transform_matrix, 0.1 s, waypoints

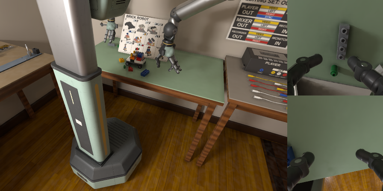R 342 -243 815, 0 0 -100, -1 -100 0, 60, tips 0 -39 145, 23 99 132, 0 38 146, -23 103 129. L 531 348 800, -5 -2 -100, 94 33 -5, 35, tips 0 27 145, 23 -103 129, 0 -26 147, -23 -103 129. Base. Camera -510 -574 1299, 68 37 -63, 52 -85 7
right matrix: 1.000 -0.014 0.003 0.342 -0.014 -1.000 0.000 -0.243 0.003 0.000 -1.000 0.815; gripper: 0.060; thumb: 0.000 -0.039 0.145; index: 0.023 0.099 0.132; middle: 0.000 0.038 0.146; ring: -0.023 0.103 0.129
left matrix: -0.333 0.942 -0.046 0.531 0.943 0.332 -0.023 0.348 -0.006 -0.051 -0.999 0.800; gripper: 0.035; thumb: 0.000 0.027 0.145; index: 0.023 -0.103 0.129; middle: 0.000 -0.026 0.147; ring: -0.023 -0.103 0.129
base: 0.000 0.000 0.000

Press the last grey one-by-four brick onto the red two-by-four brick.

right matrix: 1.000 -0.014 0.004 0.342 -0.014 -1.000 0.001 -0.244 0.004 -0.001 -1.000 0.815; thumb: 0.000 -0.040 0.145; index: 0.023 0.103 0.129; ring: -0.023 0.102 0.130
left matrix: -0.331 0.943 -0.040 0.539 0.944 0.331 -0.020 0.354 -0.005 -0.044 -0.999 0.789; gripper: 0.037; index: 0.023 -0.102 0.130; ring: -0.023 -0.102 0.129
